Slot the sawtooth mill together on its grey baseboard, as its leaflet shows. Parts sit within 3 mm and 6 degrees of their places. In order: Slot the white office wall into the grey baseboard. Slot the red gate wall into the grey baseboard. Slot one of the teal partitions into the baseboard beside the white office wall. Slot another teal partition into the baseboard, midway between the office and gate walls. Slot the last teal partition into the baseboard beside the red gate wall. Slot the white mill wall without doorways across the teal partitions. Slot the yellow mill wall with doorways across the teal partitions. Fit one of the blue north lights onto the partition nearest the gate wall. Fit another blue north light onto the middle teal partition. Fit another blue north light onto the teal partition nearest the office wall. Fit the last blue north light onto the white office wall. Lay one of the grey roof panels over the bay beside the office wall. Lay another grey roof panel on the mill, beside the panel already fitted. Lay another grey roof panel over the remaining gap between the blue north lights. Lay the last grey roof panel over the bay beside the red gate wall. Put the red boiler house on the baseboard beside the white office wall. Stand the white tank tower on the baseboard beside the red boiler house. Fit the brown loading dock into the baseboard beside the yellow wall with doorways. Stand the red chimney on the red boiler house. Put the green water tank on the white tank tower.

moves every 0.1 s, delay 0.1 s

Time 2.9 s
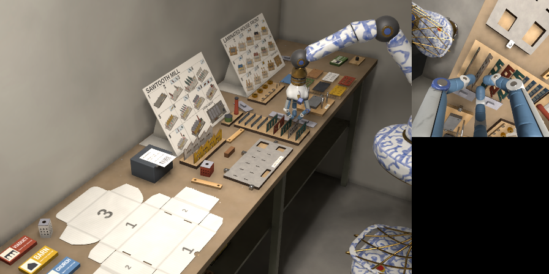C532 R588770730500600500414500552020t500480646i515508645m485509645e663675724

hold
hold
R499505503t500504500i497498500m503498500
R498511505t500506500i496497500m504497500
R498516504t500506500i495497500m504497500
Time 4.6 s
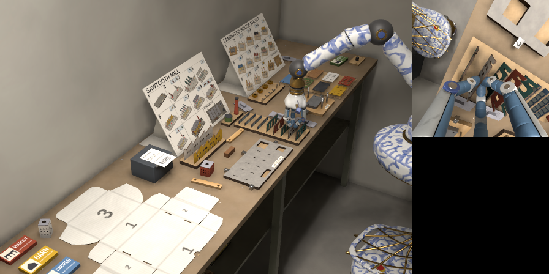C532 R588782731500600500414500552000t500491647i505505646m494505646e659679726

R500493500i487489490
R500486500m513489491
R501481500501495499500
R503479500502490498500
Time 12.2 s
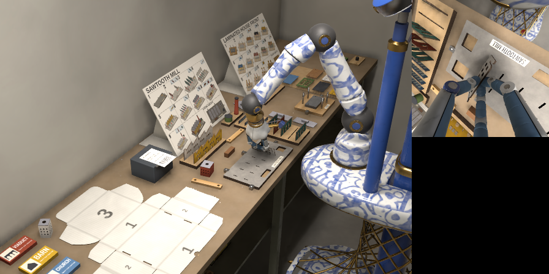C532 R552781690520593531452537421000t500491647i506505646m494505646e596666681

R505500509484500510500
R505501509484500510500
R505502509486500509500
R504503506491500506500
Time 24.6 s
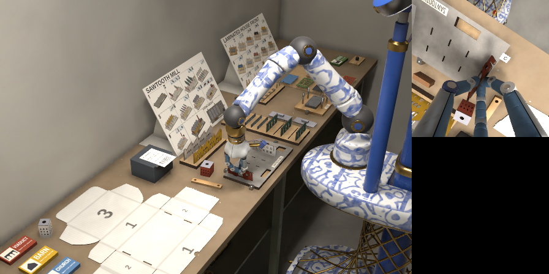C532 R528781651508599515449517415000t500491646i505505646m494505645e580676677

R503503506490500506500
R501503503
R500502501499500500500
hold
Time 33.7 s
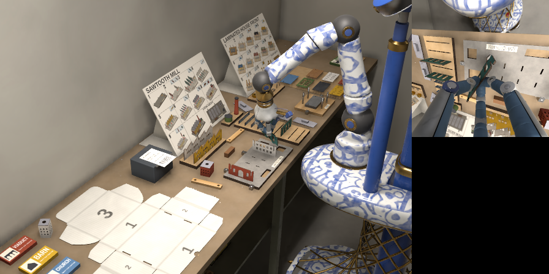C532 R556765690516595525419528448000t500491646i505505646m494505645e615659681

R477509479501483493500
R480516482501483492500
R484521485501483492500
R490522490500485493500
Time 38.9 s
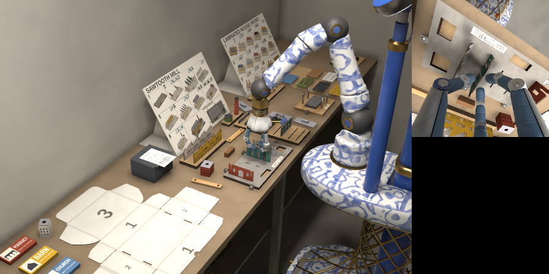C532 R548777684501600502446502416025t500479647i517510646m482510646e609663694

R511492518499516500500
R514495521499519500500
R515497522500520500500
R514497522501519500500
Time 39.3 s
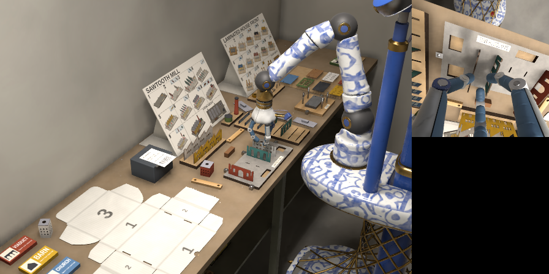C532 R553774692501600501427501432027t500479647i518511646m482511646e616661691

R514498522500519500500
R515498522500519501500
R515499523500519501500
R514499522500519500500
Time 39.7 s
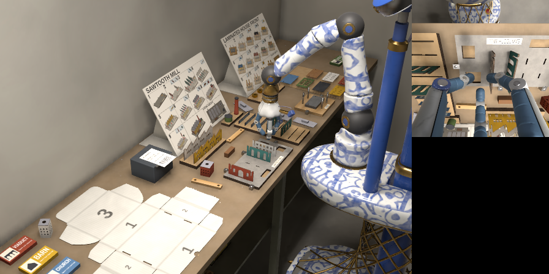C532 R559773701500600501411501455027t500479647i518511646m482511646e620659688

R514500522500519500500
R515500522501519500500
R515499522501519500500
R514499523500519500500
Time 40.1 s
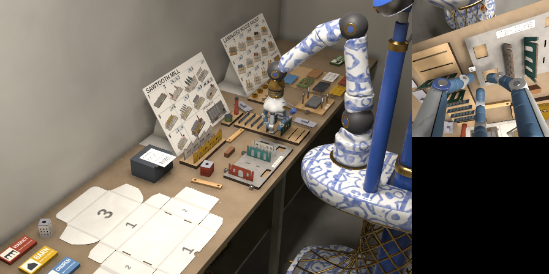C532 R566773712500600501401500485027t500479647i518511646m482511646e624658686

R514499523500519500500
R515500522500519500500
R515500521500519500500
R514500522500519500500
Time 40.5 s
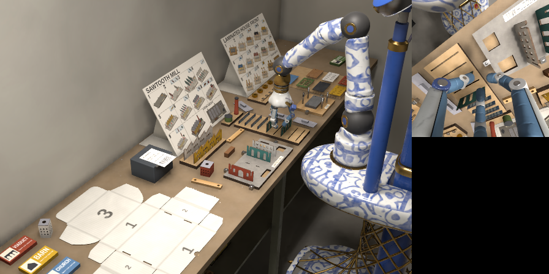C532 R572773721500600500401500510027t500479647i518511646m482511646e625658686

R514500523500519500500
R514500522500518500500
R513501519500517500500
R512502517501515500500
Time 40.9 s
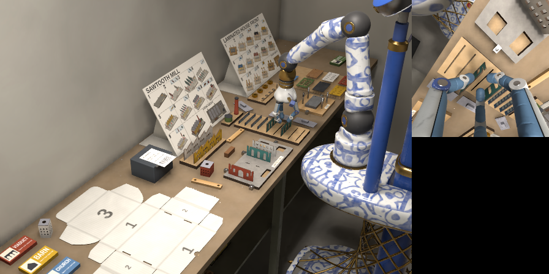C532 R578773731500600499408500540027t500479647i518511646m482511646e626658689

R509502513501512500500
R505502508500508500500
R502501504
hold
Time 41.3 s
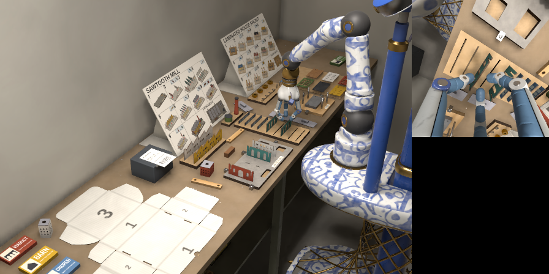C532 R581774735500600499414500552027t500479647i518511646m482511646e626659691

R500500500
R500500500
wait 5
R500506500t500505500i496498500m504498500
R500512500
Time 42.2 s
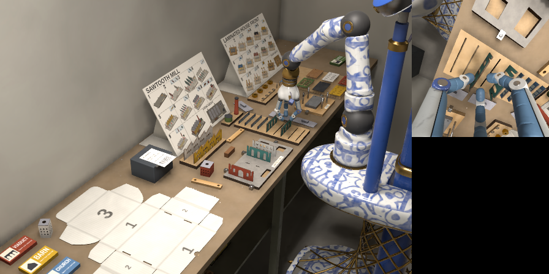C532 R581774735500600500414500551027t500479647i518511646m482511646e626659691

R500514500t500505500i496498500
R500513500t500505500i496497500m504498500
R500510500t500505500i496497500m504498500
R500507500t500505500i496497500
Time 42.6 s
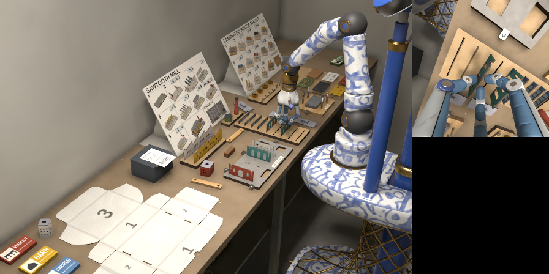C532 R581780735500600499414500551015t500485647i514508646m486508646e625660695

Rt500505500i496497500m504498500
Rt500505500i496498500m504498500
Rt500501500i496497500m504498500
Rt500499500i495497500m500499500
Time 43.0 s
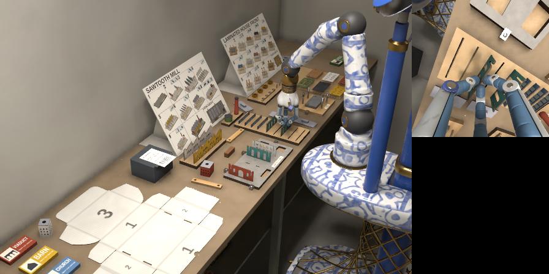C532 R581781735500600500414500551007t500490647i510507647m490507647e624661697

Rt500499499i495496499
Rt500503499i498498499m501499500
Rt500508497i493495495m508495496
Rt500513494i488492491m514492492
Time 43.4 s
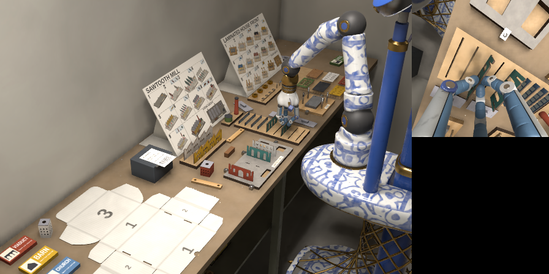C532 R581781735500600500414500551004t500489647i507505647m491505647e624661697

R500499500t500515492i484490488m516490489
R500493500m514491490
R500487500501499500500i486490490m513491491
R499482497502496499500
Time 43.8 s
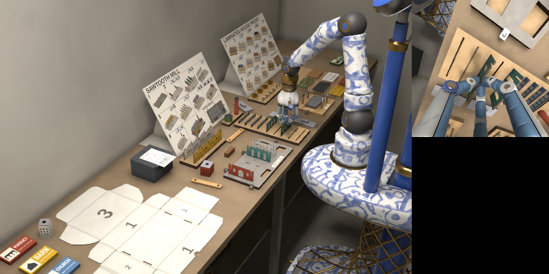C532 R581779735500600500414500551000t500491647i505505646m494505645e625660696

R496480493502491498500m514491491
R491479486502486497500
R486479478503483497500
R482483473504482496500
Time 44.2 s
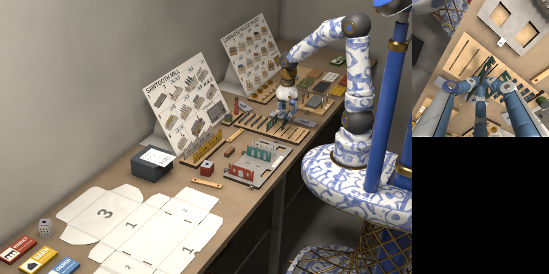C532 R577769730503600504406501534000t500491647i505505646m494505645e626658685

R481488470504481496500
R480492469503481496500
R480494469502482495500
R480496469502482495500
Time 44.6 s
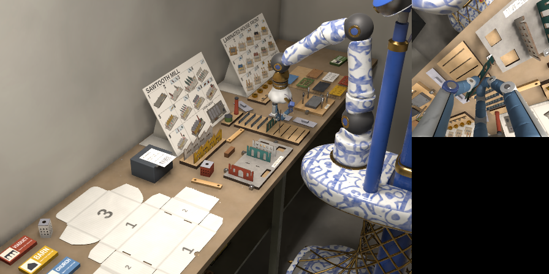C532 R570766718506599511401505510000t500491647i505505646m494505645e626657680

R480497469502482495500
R480498468502482495500
R479498468502482495500i487490491
R479498468502482494500e485504515
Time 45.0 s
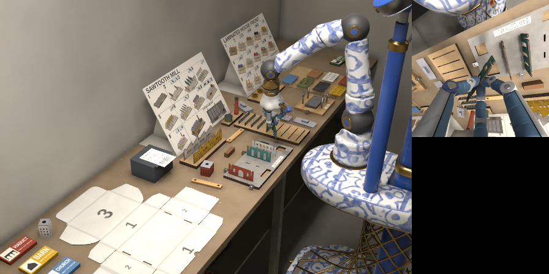C532 R562764705510598517402513484000t500491647i505505646m494505645e623657680

R480497468501482494500
R480498469501482494500
R480499468501482493500
R480500469501482493500
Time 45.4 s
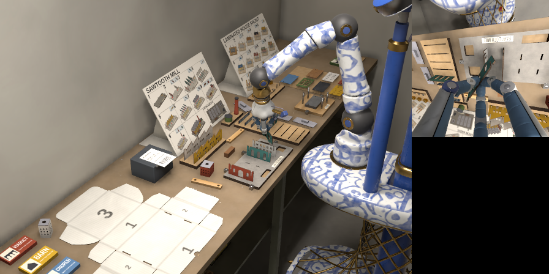C532 R553763691514596523412523459000t500491647i506505646m494505645e615660686

R480502469501482493500
R480506469501483493500
R480510470501483492500
R482516473500483492500
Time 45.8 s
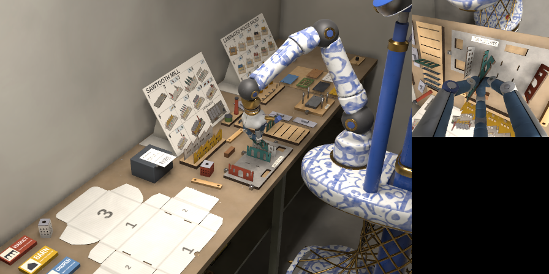C532 R543765676519594530431534436000t500491647i506505646m494505645e596668691

R485522477500483492500
R490524485500485493500t500514492i488490491m514491490
R495523492500488495500
R498518497500493497500t500514493i485490490
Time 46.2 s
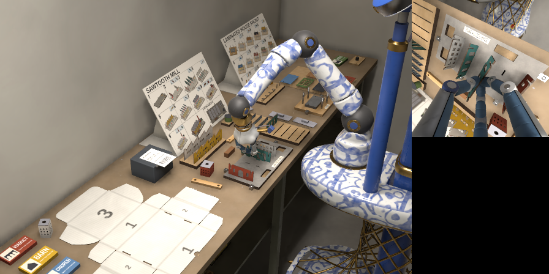C532 R539774669522591534449540424000t500491646i506505646m494505645e584676690

R500513499500497499500e491509504
R500507500e496505504
hold
hold
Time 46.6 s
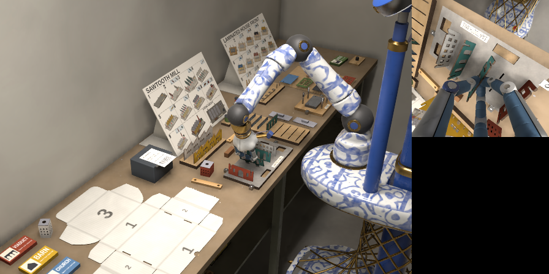C532 R539779669522591535453541422000t500491647i505505646m494505645e579680691

hold
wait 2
R500502500502500499500
R500503499503500498500
R499503499503500498500
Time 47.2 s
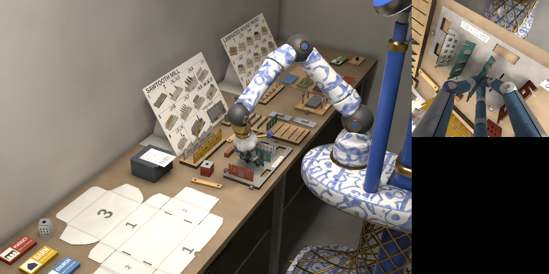C532 R539779669522591536453542422000t500491647i505505646m494505645e579680690

R500502500
R500502500
hold
R500501499499500501500
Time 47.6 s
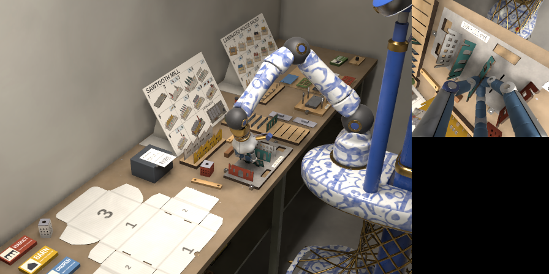C532 R539780669524589538454545424000t500491647i505505646m494505645e577681689

R500500500497500502500
R502499503492500505500
R504499507487500507500
R506499509485500509500
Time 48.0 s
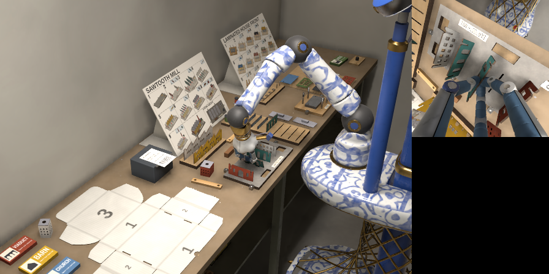C532 R539781669521592533452539421000t500491647i505505646m494505645e580680691

R506499509485500509500
R506501509485500509500
R505503509485500509500
R503503506490500506500
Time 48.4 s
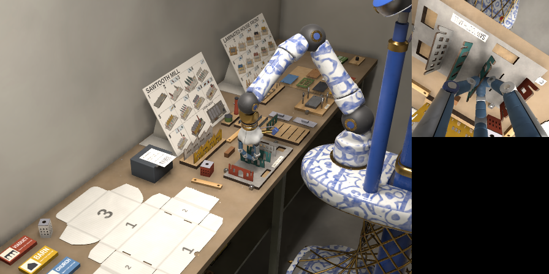C532 R541781672506599509449511415000t500491647i505505646m494505645e596672702

R502503503495500502500
hold
hold
hold
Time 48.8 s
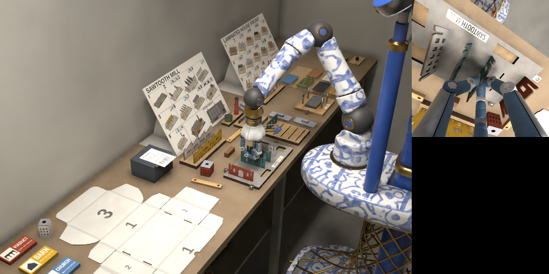C532 R541781673502600502449503414000t500491647i505505646m494505645e598671704

R500502500
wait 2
Rt500507497i492495496m507495496
R500501500t500501500i499500500m501500500
Rt500499500i501500500m499500500
Rt500498500i501501500m499501500
Rt500498499i502501499m498501499
Rt500498499i502501499m498501499
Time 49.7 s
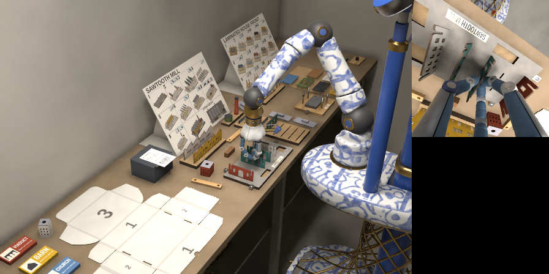C532 R541781673502600502448503414004t500489647i507506647m493506646e598671704

Rt500494499i507503500m494502500
Rt500495500
Ri506502501
Rm497501501
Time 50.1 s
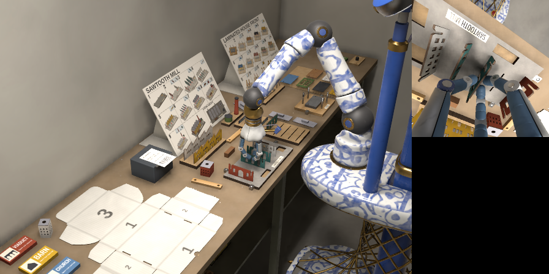C532 R541781673503600502448503414014t500484646i512508646m488508646e598672704

R500498500t500497500i503501500m496502501
R500490500500501500500t500495500i504502500m495502501
R501483502500502500500t500496500i504502500e511494499
R503483509500506501500i503501500e515493500
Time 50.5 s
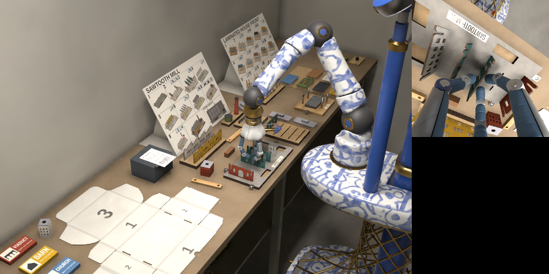C532 R541780673503600502448503415021t500481647i516510647m484509647e599671703

R506487517500512501500m499501500
R509492524500517500500
R511495528500519500500
R511496530500519500500
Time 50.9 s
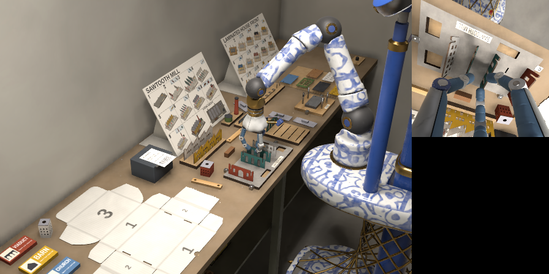C532 R544774680502600502435503424027t500479647i518511647m482511647e607667703

R511497530500519501500
R511499530501519501500
R511499530501519500500
R511499530500519500500
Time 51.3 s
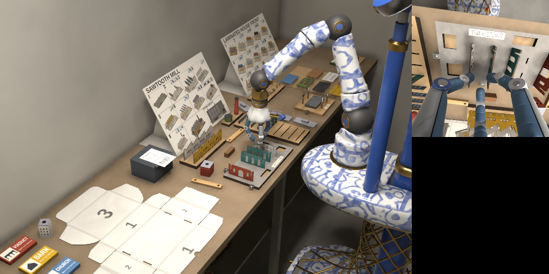C532 R548773693501600502416502445027t500479647i518511647m482511647e614664701

R511499531500519501500
R511499531500519501500
R511499530500519500500e508499503
R511500530500519500500e507500505
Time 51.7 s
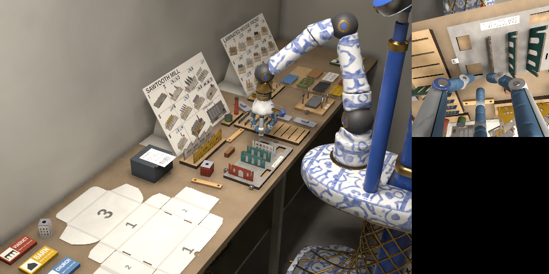C532 R553772706501600501404501471027t500479647i518511647m482511647e619663700

R511500530500519500500e507500504
R511499530501519500500e506501503
R511499530501519500500e505501503
R511500530500519501500
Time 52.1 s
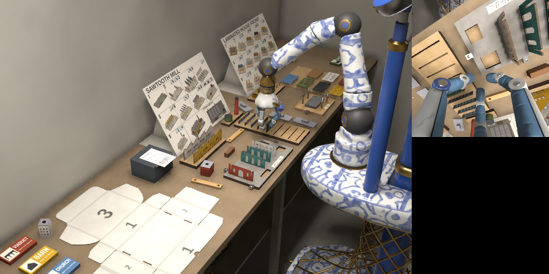C532 R558772721501600500400501503027t500479647i518511647m482511647e623663703

R511500530500519501500
R511500531500519500500
R510500530500518500500
R510501527500517500500
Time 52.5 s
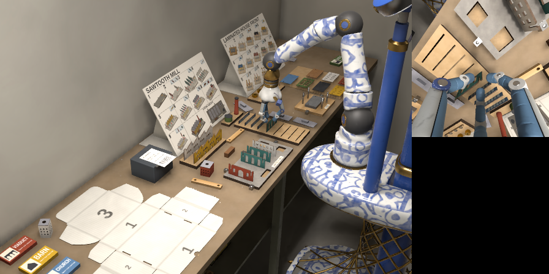C532 R563772732500600500404500528027t500479647i518511647m482511647e624664705

R509501524501515500500
R506502518501512500500
R504503512500508500500
R502502506500504500500
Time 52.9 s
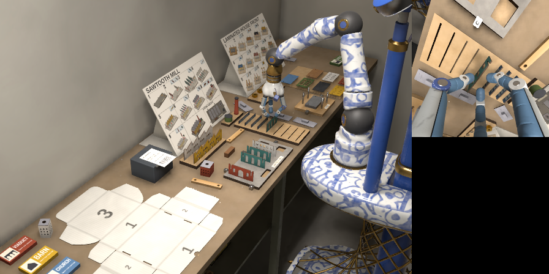C532 R566773742500600500413500548027t500479647i518511647m482511647e625665708

hold
hold
hold
hold
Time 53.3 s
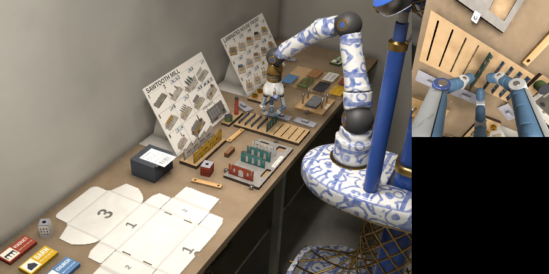C532 R567774744500600500414500552027t500479647i518511647m482511647e624665709

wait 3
R500506500t500505500i496497500m505497500
R500512500
R500515500t500505500i496498500
R500514500501500500500t500505500i495498500m505497500
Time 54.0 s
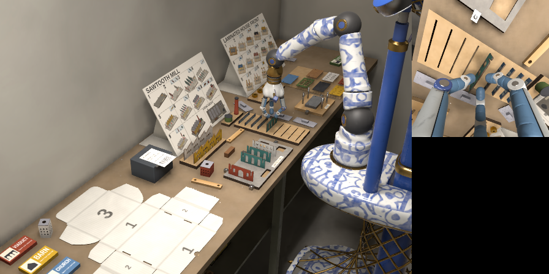C532 R567776744500600499414500552021t500482647i516509647m484509647e624666710

R500510500t500505500i495498500m505497500
R500506500t500505500i495497500m505497500
R500503500t500505500i495497500m505497500
Rt500505500i495497500m505497500
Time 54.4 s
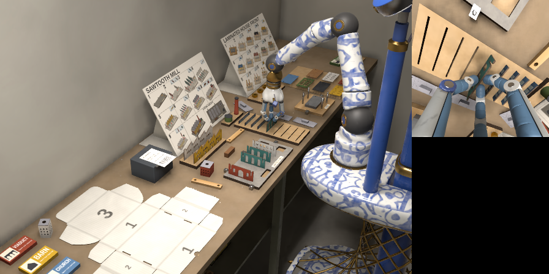C532 R567781744500600500414500552009t500488647i511507647m490506647e622667712

Rt500500499i495497500m501499500
Rt500499499i495496499m500499499
Rt500506497i494495496m507495495
Rt500512495i489493492m514492492
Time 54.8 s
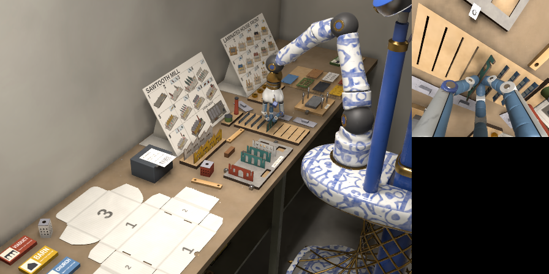C532 R567781744500600500414500552004t500488647i507505648m492505648e622668712

Rt500516492i485490488m518489488
hold
R500499500t500514493
R500493500i486491490m516490489
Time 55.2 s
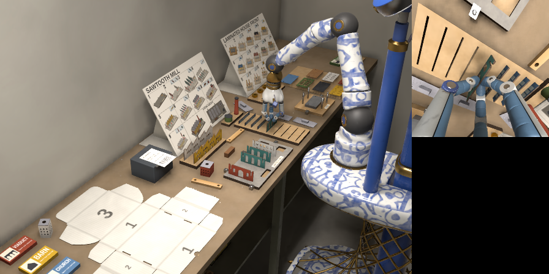C532 R567781744500600500414500552000t500490646i506504646m494504646e622668712

R500486500500499500500
R500480497501495500500
R498477494502491499500
R494474485502486498500i485490489
